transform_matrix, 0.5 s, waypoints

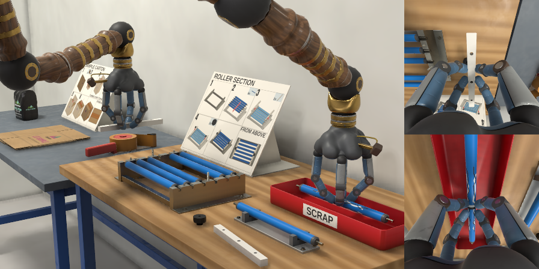R 781 -304 59, 0 0 -100, -71 71 1, 23, tips 0 -21 176, 20 2 177, 2 21 177, -20 -2 176. L 572 459 141, 0 0 -100, -71 70 0, 26, tips 0 22 177, 23 0 177, 0 -23 177, -23 0 178. Base. Camera -309 -1430 582, 51 83 -23, 85 -53 -2
right matrix: -0.706 -0.708 -0.004 0.781 -0.708 0.706 0.005 -0.304 -0.001 0.006 -1.000 0.059; gripper: 0.023; thumb: 0.000 -0.021 0.176; index: 0.020 0.002 0.177; middle: 0.002 0.021 0.177; ring: -0.020 -0.002 0.176
left matrix: -0.701 -0.713 -0.004 0.572 -0.713 0.701 0.000 0.459 0.003 0.003 -1.000 0.141; gripper: 0.026; thumb: 0.000 0.022 0.177; index: 0.023 0.000 0.177; middle: 0.000 -0.023 0.177; ring: -0.023 0.000 0.178
base: 0.000 0.000 0.000

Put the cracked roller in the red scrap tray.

right matrix: -0.706 -0.708 0.003 0.781 -0.708 0.706 -0.001 -0.304 -0.001 -0.003 -1.000 0.025; gripper: 0.008; thumb: 0.001 -0.011 0.170; index: 0.007 -0.009 0.169; middle: -0.010 0.007 0.169; ring: -0.005 0.011 0.167
left matrix: -0.701 -0.713 -0.003 0.572 -0.713 0.701 -0.001 0.460 0.003 0.002 -1.000 0.141; gripper: 0.011; thumb: 0.001 0.014 0.173; index: 0.014 0.008 0.172; middle: -0.006 -0.015 0.173; ring: -0.015 -0.006 0.174
